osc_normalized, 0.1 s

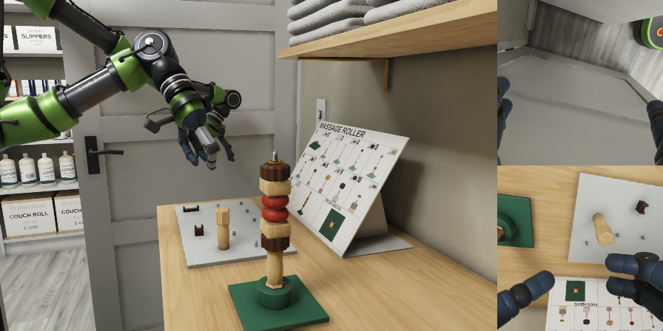R 388 -340 223, 30 4 -95, -3 100 3, 43, tips 0 -31 129, 12 29 130, -12 30 130. L 636 242 108, 0 0 -100, -100 0 0, 126, tips 0 75 145, 12 -74 147, -12 -74 147. Base. Camera 141 -995 378, 45 87 -22, 89 -46 -1

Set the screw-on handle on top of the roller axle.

[0.043, 0.062, -0.087, 0.009, -0.011, -0.011, 0.32, 0.000, 0.000, 0.000, 0.000, 0.000, 0.000, 0.000, 0.000, 0.000, 0.000, 0.000, 0.000, 0.000, 0.000, 0.000, -1.00, 0.000, 0.000, 0.000, 0.000, 0.000, 0.000, 0.000, 0.000, 0.000, 0.000, 0.000, 0.000]
